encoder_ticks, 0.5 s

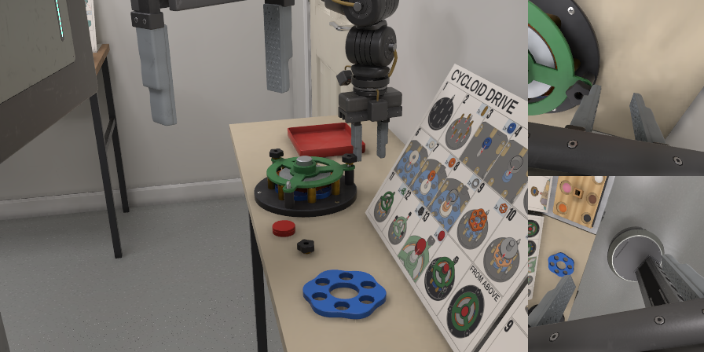R joints 145 28 -122 130 -58 35 -131, 395 -204 377, 0 0 -100, -66 -76 0, 110. L joints 87 51 -107 78 -70 2 49, 542 461 72, 0 0 -100, 94 35 0, 38. Torso joints 795. Base. Camera 491 -701 511, -12 91 -38, 99 11 -5
3697,2369,662,3523,1391,2446,555,110,3032,2623,831,2940,1249,2066,2608,38,795,0,0,2048

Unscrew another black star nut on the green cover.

3696,2370,660,3522,1390,2445,552,110,3027,2676,843,3044,1242,2030,2652,38,795,0,0,2049
